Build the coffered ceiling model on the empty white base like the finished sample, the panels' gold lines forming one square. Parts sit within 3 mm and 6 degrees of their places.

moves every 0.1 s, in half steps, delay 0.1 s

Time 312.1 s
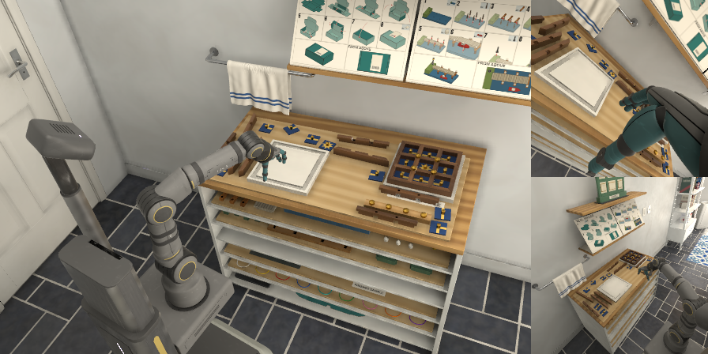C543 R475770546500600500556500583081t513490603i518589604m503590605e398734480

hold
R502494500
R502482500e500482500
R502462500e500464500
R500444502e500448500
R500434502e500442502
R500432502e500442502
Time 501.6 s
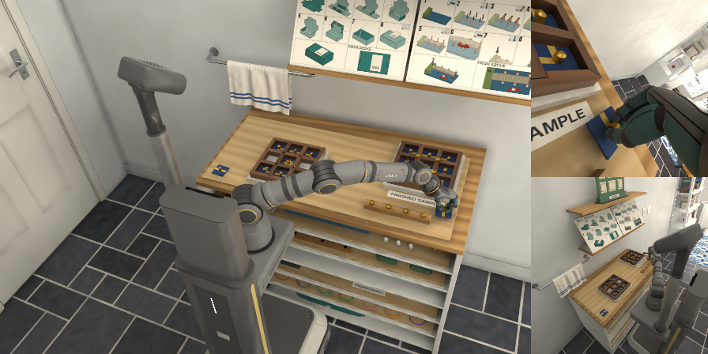C543 R616823539500600501600500497007t513529605i518549605m503547606e514759522

R399450560493504497500
R380474569493504497500
R371488571494504499500
R369494571494504499500
R369496571494504499500
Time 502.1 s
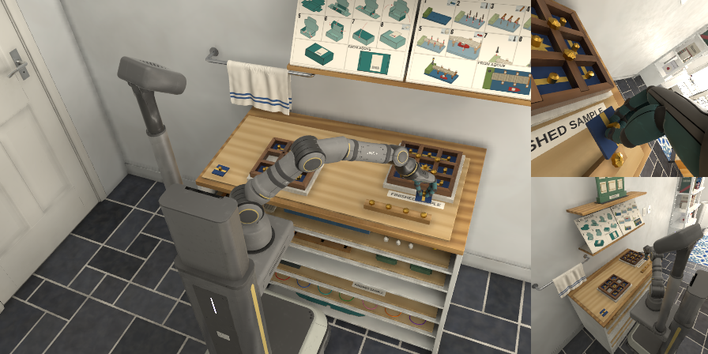C543 R598814550502600497600498495007t513529605i518549605m503547606e501738527

R369498573494504499500
R371498573494504499500e420452535
R371498575494504499500e424460526
R371498575494504499500
R371498575496504499500
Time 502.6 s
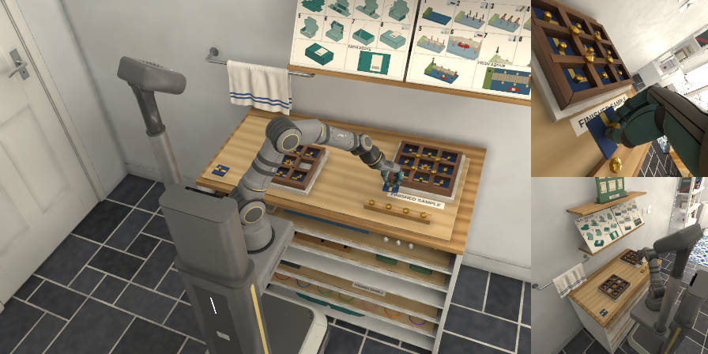C543 R575813562503600494600497493007t513529605i518549605m503547606e485726536

R371498575496504499500
R371498575493504497500
R371498575
R371496575493504497500
R371496573
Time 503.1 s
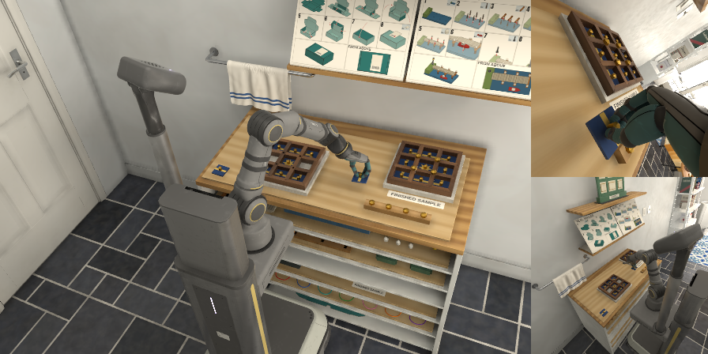C543 R550813577504599490599495491007t513529605i518549605m503547606e473721539

R373496572494504499500
R371498573494504499500
R371498575493504497500
R371498575493504497500
R371498573
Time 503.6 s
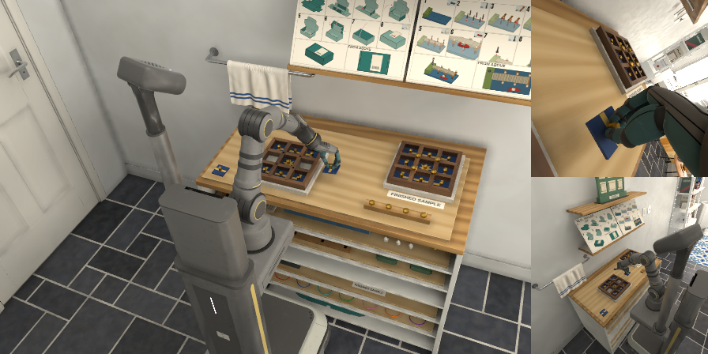C543 R523812593506599486599492488007t513529605i518549605m503547606e466721542

R373498572494504499500
R373498572494504499500e486522548
R373498574493504497500
R371498573
R373498572495502497500
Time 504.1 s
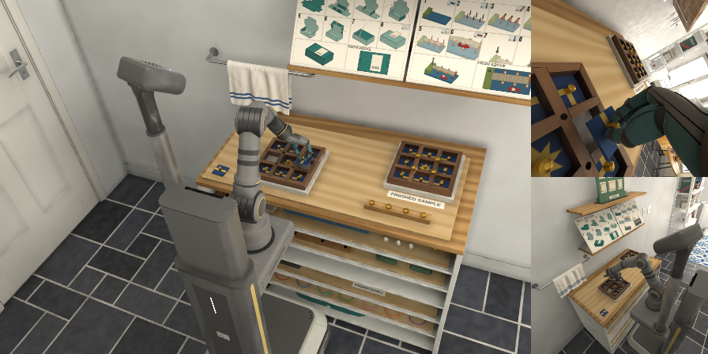C543 R498811607507598482599490486007t513529605i518549605m503547606e462724551

R376498569495504497500
R384502566493504497500
R404510555
R427516541
R458514524
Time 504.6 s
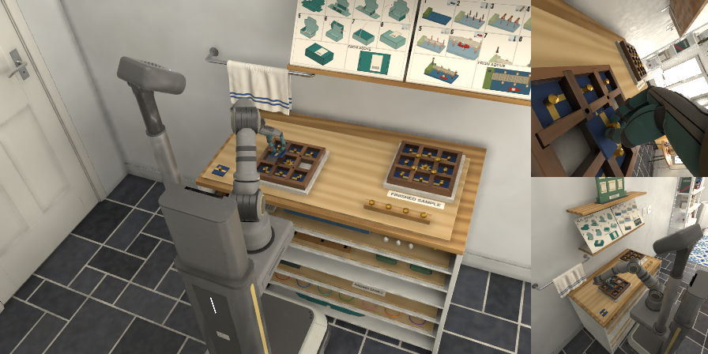C543 R476811619509597478598488484007t513529605i518549605m503547606e457732564

hold
hold
R500500500
hold
hold
hold
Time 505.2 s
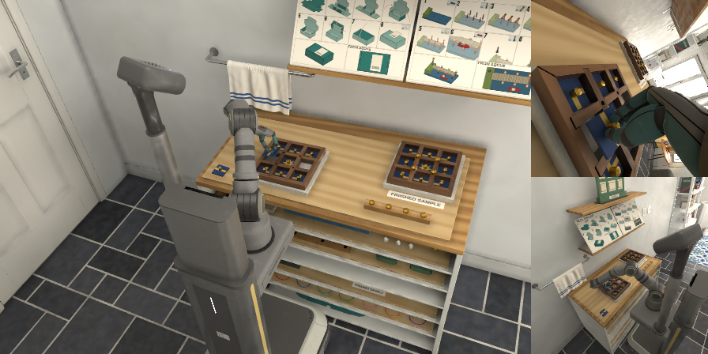C543 R469814623509597477598487484007t513529605i518549605m503547606e454736567

hold
R503498497
hold
hold
R504500499
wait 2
R502504500498498500500
R500508500497498503500
R500514500495496503500
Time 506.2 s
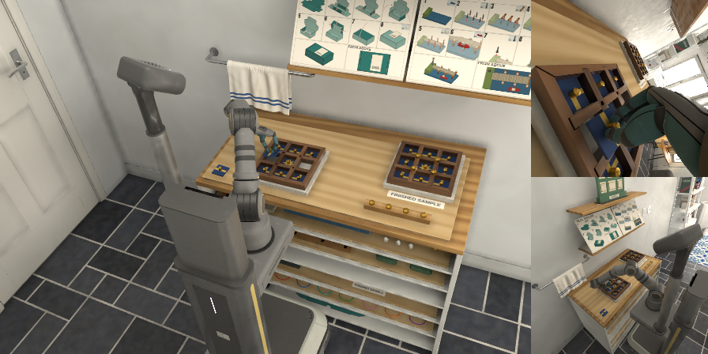C543 R469814623509597477598487484007t513529605i518549605m503547606e455736567

R500514500495496503500t499504499i500498500m500498499
R500512502495496503500
hold
R499504504
R499502504
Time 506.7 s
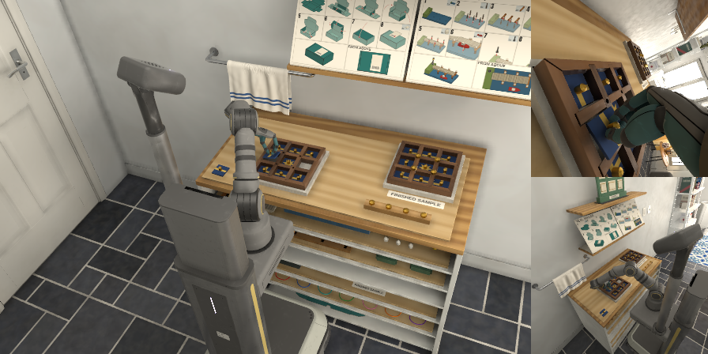C543 R469816623508596474599489487007t512529605i518549606m503547606e455737568

R500504502504500501500
R502508500509500502500
R503510497511500504500
R503512495513500505500
R503514495516500507500
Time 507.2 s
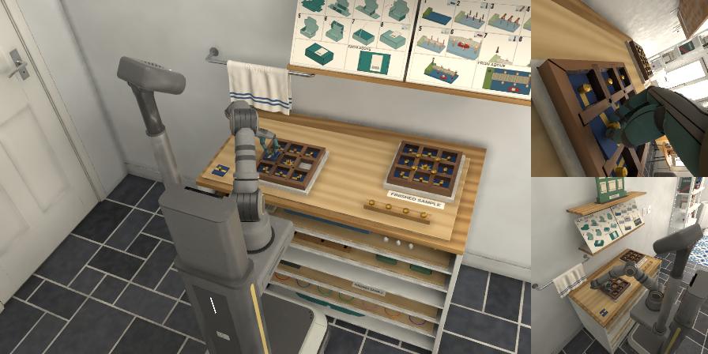C543 R469817624507597477599490487007t512530605i518549606m503548606e455737568

R505514495518500508500
R505514493520500508500
R505514493520500508500
R503514493518500506500
R503514493513500505500
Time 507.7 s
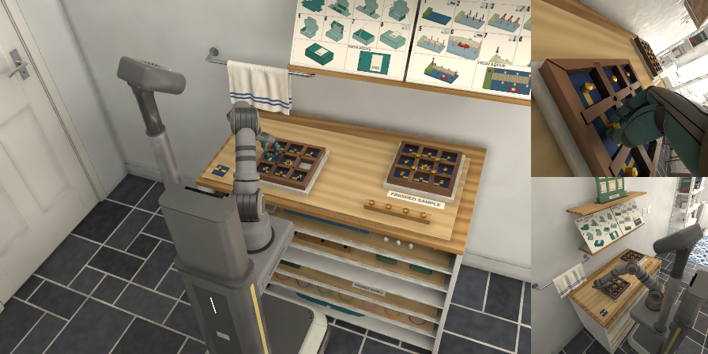C543 R469820623502599489599496486007t512530605i518549606m503548606e456733564

R503514495511500504500
R503512495509500504500
hold
R502504498
hold
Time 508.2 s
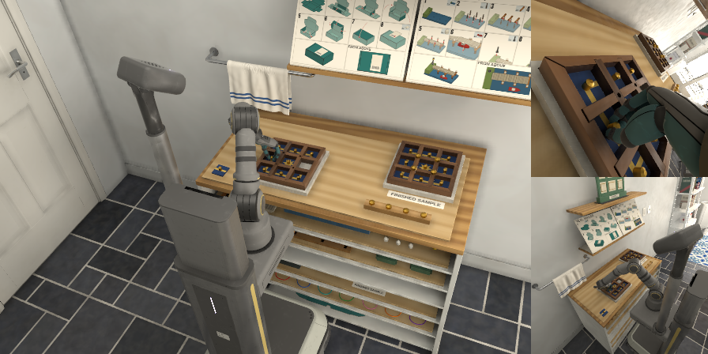C543 R469823622500600496599500486007t512530605i518549606m503548606e457731562

hold
hold
R502500500t500502499i500499499m500499499
Rt499500500i499500500m500501500
R502498500t500499500i500501500
Rt500498500i500502500m500502500
